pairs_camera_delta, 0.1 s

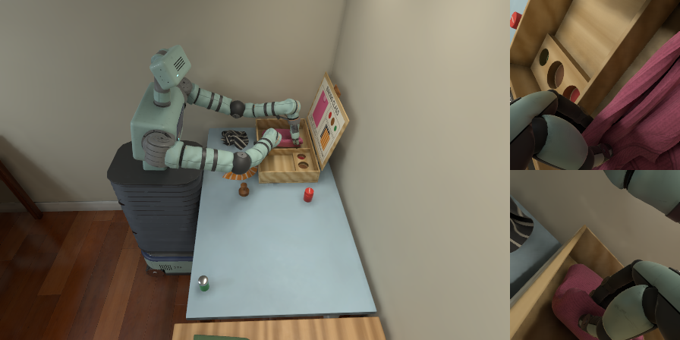R 75 -154 1578, 1 47 88, 7 -88 47, 3, tips 13 34 103, 18 48 104, 4 50 105. L 217 -157 1586, 18 40 90, -15 -89 42, 4, tips 14 -34 103, 17 -50 105, 4 -50 105. Base. Camera 1042, 2 -72 -70

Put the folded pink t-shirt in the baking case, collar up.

R: position x=+0 y=+3 z=+2 rotation rx=-0.6 ry=+0.1 rz=-0.1 grip=-3 thumb thumb_x=+2 thumb_y=+11 thumb_z=-4 index index_x=-1 index_y=-8 index_z=-3 middle middle_x=+0 middle_y=-3 middle_z=-2 | L: position x=+0 y=+3 z=+2 rotation rx=-0.5 ry=+0.2 rz=+0.3 grip=-4 thumb thumb_x=+0 thumb_y=-10 thumb_z=-4 index index_x=+0 index_y=+9 index_z=-3 middle middle_x=+0 middle_y=+3 middle_z=-2 | base forward=+0 left=+0 turn_left=+0.0
